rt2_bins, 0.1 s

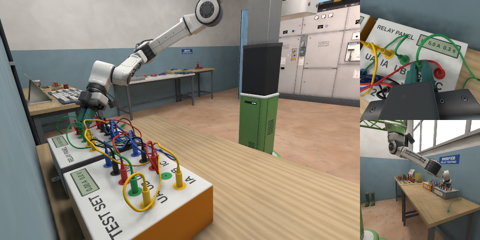R 949 33 130, 54 38 -75, 58 -81 1, 11. Base. Camera 1010 742 335, -52 -80 -31, -83 56 -6

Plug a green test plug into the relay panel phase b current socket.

0 128 128 124 128 128 128 255 128 128 128
